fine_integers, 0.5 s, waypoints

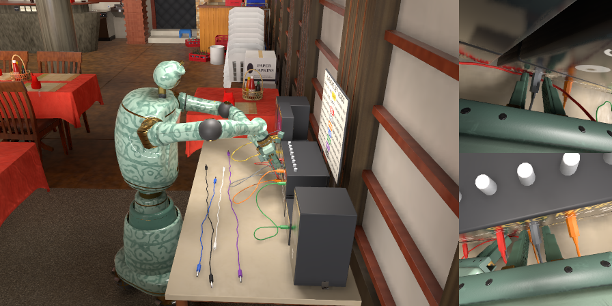R 668 -167 158, 51 -1 -86, 0 -100 1, 23. L 670 -67 62, 50 -37 -78, -1 -91 42, 24. Base. Camera 503 -1851 1013, -4 90 -43, 100 4 0
66810,-16731,15776,30216,21,8216,2349,67035,-6744,6190,26251,1442,7061,2351,0,0,0

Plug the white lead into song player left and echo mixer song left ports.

63168,-18142,20217,29986,-1340,8006,2350,61587,-5718,8237,26656,2816,7299,2351,22,3,1
